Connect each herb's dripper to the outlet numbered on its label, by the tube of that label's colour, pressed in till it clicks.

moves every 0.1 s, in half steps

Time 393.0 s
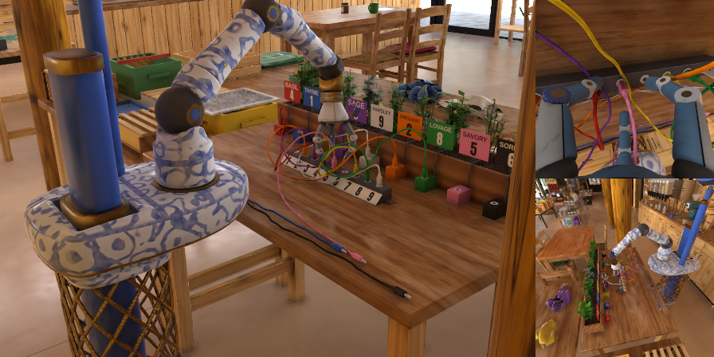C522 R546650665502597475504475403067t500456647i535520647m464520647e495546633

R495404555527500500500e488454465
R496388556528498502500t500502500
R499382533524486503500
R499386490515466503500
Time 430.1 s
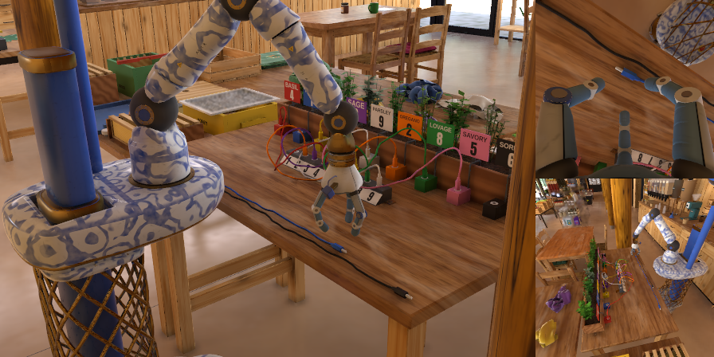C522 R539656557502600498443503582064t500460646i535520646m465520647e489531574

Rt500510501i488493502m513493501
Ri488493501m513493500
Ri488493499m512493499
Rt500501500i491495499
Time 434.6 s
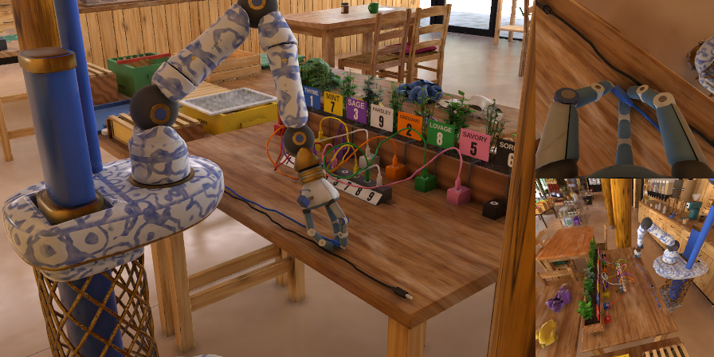C522 R535667557530587462447548570022t500470647i511507647m487506647e494542616

R498498504466500476500m501501500e480586639
R495498504468500475500i497499499
R495498504468500475500
R495500504469500477500m502500499
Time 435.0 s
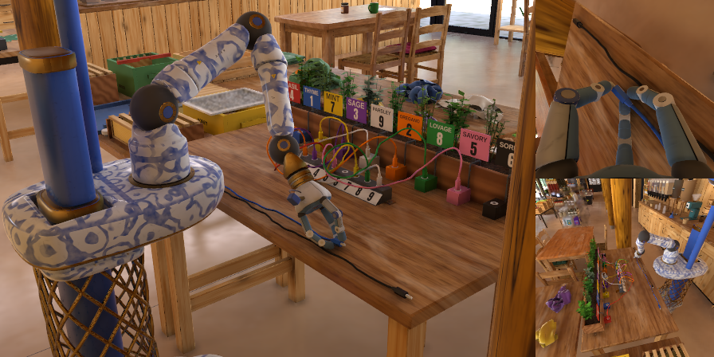C522 R534666557544568442459573555022t500470647i510507647m487507648e489561643

R498498504470500478500
R498498501480500486500
Rm502500500
hold
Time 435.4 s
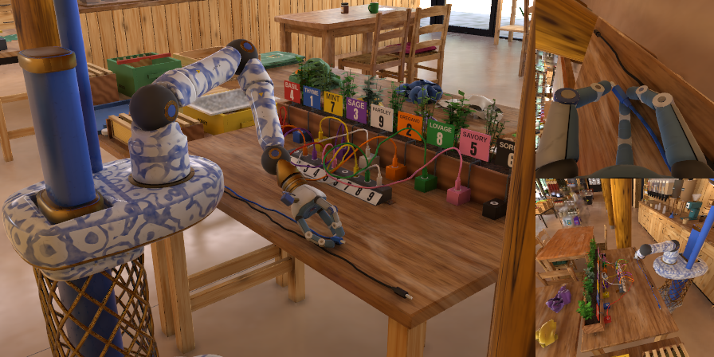C522 R534666557550555433467584543021t500470647i509506647m487507648e480578656

hold
hold
Rt500503500i500499500m503498499
Rt500505500
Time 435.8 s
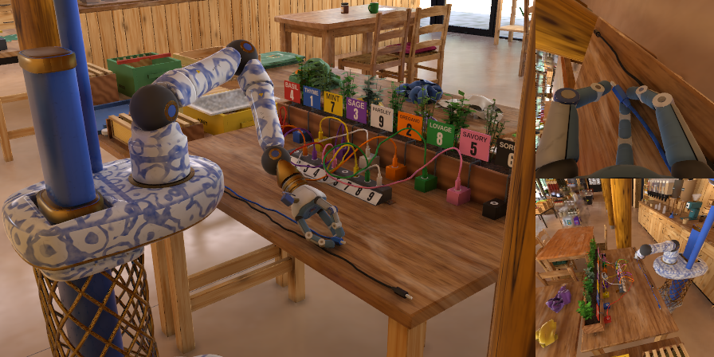C522 R534666557550555433467584543021t500470647i510506647m488507648e480578657

Rt500505500
Rt500505500
Rt500505500
Rt500505500
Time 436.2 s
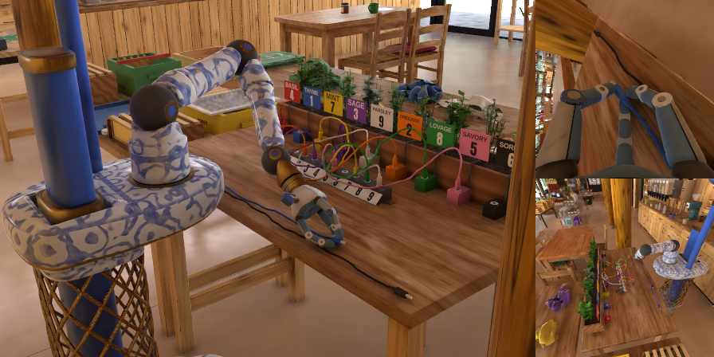C522 R534666557550555433467584543016t500477647i510505647m489506648e480578657

Rt500505500
Rt500505500
Rt500501500m503499499
Rt500512494i482490489m519489488
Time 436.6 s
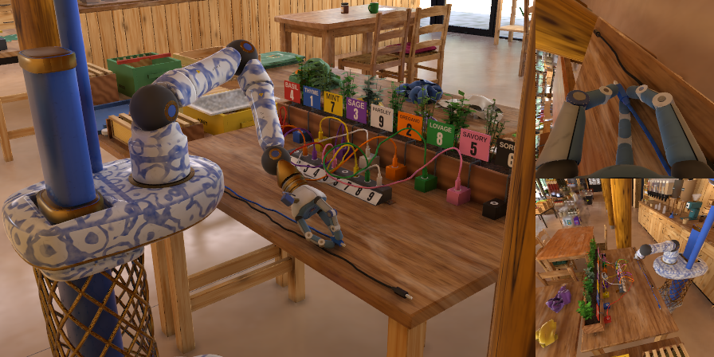C522 R534666557550555433467584543013t500481647i511506647m489507648e480578657

Rt500525485i468482473m533481472
Rt500533477i460478458m540477458
Ri461480459
R500494500t500530479i462480461m538479461
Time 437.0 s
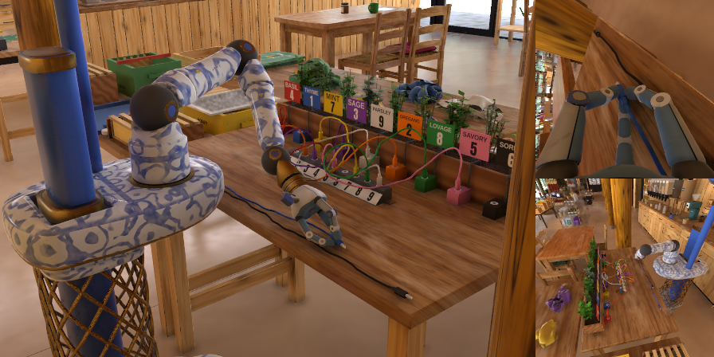C522 R534666557550555433467584543006t500484645i508503645m492504646e480578657

R500488500504500502500i462480460
R500478500511500506500m538479460
R502470499516500512500
R502460499522502516500
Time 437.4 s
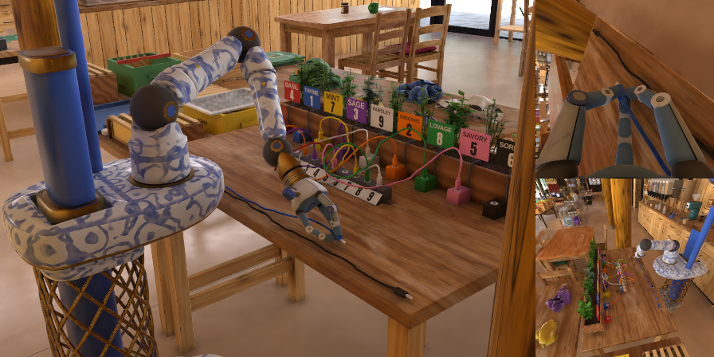C522 R534662557548561437463579549006t500484645i508504645m492504646e483566651

R502454499523500517500
R502454496523500517500
R500460497519500516500
R502476499511500509500
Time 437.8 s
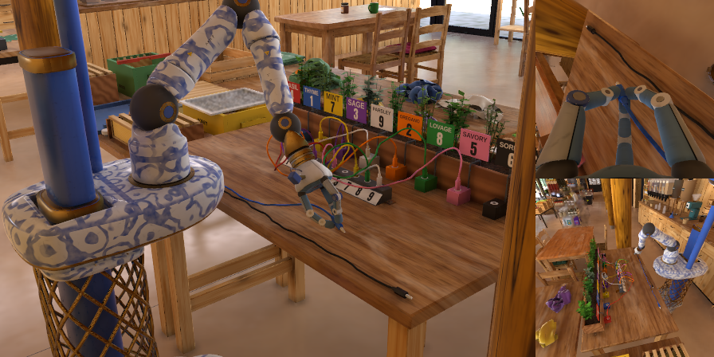C522 R534653557539575448455566560006t500484644i508504645m492504646e483541633

hold
R501498502
hold
hold
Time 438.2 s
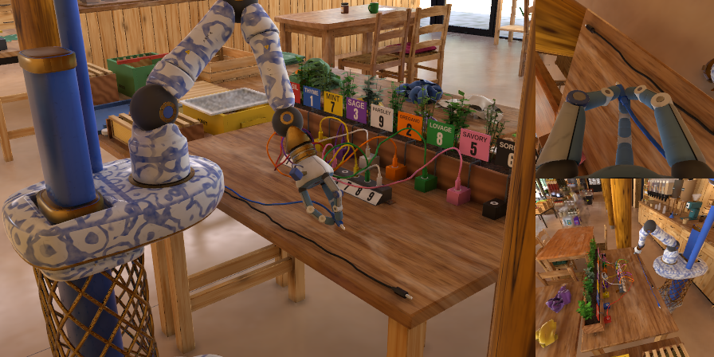C522 R534652557538577449453564561006t500484644i508504645m492504646e482539631

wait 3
Ri461481460m538480461
hold
hold
R500482506504496502500
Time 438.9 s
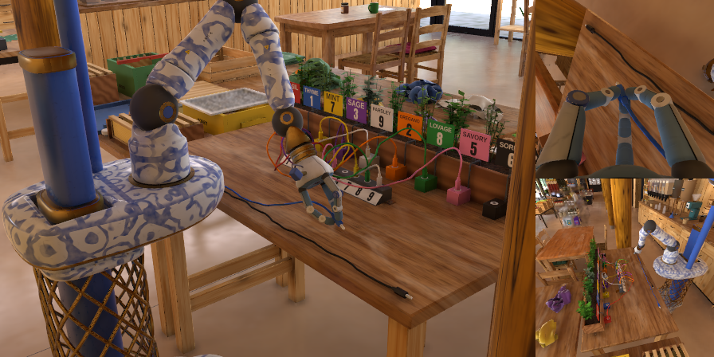C522 R534652557538577449454564561006t500485644i508504645m492505646e483539631

R498458513508492506500
R496432520513486512500
R496414530519482516500
R497404545521478519500
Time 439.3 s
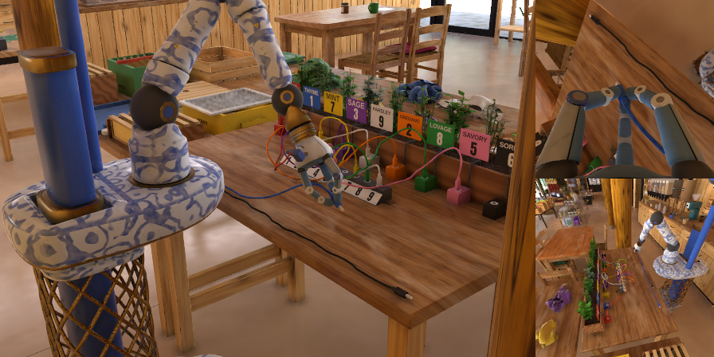C522 R534639562537584460444555562006t500485644i508504645m492505646e470523619

R496402562521474521500e396426410
R494420587518474521500t500528481i461481459m539480460
R494446609517478520500
R493468620516480518500
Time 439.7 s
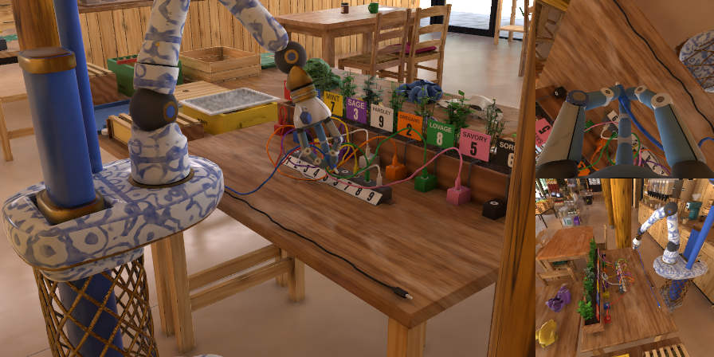C522 R532623580530593477427538557006t500485644i508504645m492505646e453512605

R492480626514480517500
R493486626513482515500
R492488628513482515500
R492490628514482517500
